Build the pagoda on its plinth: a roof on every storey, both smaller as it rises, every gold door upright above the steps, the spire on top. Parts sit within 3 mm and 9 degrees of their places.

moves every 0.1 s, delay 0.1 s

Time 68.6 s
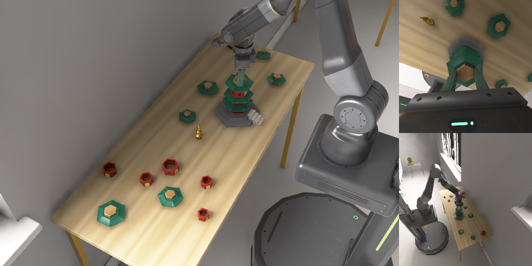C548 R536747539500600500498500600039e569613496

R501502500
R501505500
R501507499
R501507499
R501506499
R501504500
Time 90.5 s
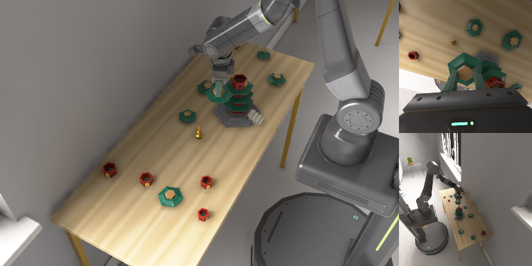C548 R521740523500600500505500600035e568611485

R536484538501495500500
R531488533500496500500
R525494526500497499500
R516502517501498499500
R508506509
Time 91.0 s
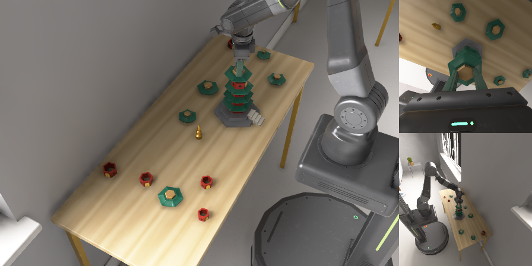C548 R536736538500600500498500600035e577608491

R503507503
R501504500
R500502499
hold
hold
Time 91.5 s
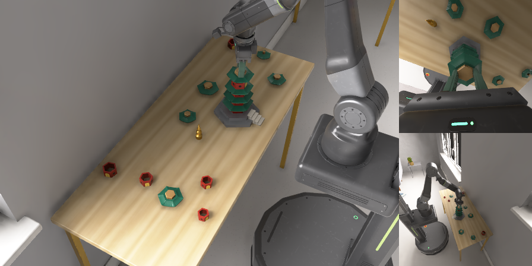C548 R537738539500600501498499600035e575609493

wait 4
R500499499
hold
hold
R501500499
hold
R501502499
R501504499
R501506499
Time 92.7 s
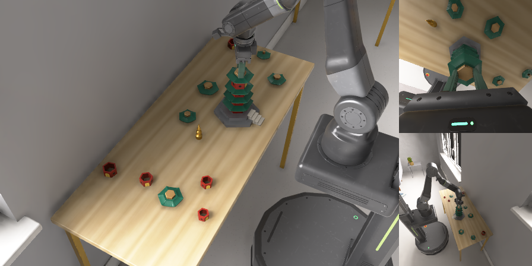C548 R536739539500600501498499600035e575610493

R501507499
R501507500
R500505500
hold
R501500499
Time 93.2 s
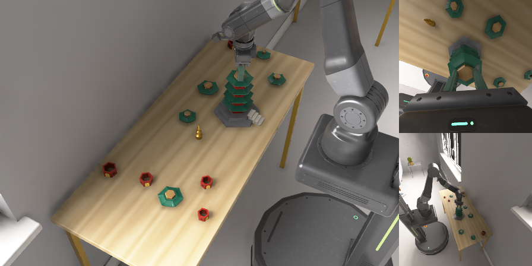C548 R536742539500600501498499600035e573611494

hold
hold
R501500499500499500515
hold
hold
hold
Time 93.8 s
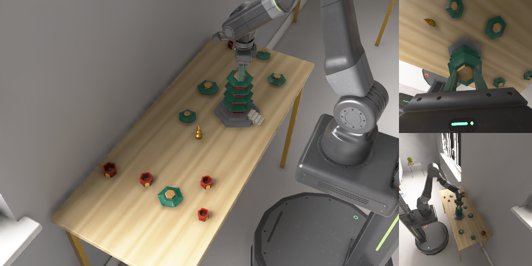C548 R537742539500600501497499600045e573611494

hold
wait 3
R501496500
R501492500
R501485502500501500500
R500480506500503501514
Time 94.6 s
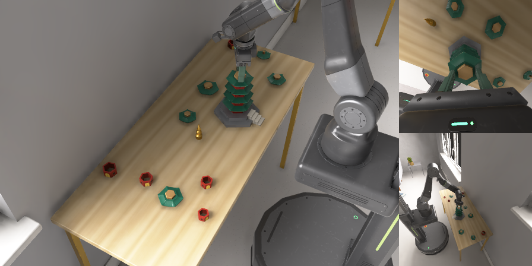C548 R537740539500600501497499600050e575610493

R500482517500505501500
R501488529500508502500
R501499540500511502500
R501509547500514503500
R501517551500515503500
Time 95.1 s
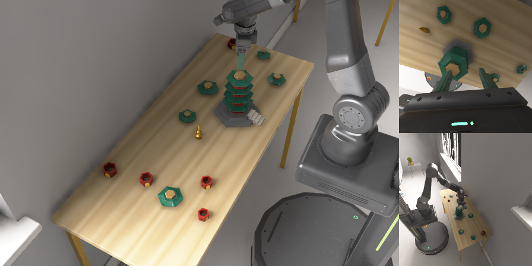C548 R537735553497600500511500599064e575612501

R502520551501515503500
R502520550502515503500
R501520550502515503500
R501521550502515503500
R501521550502515503500
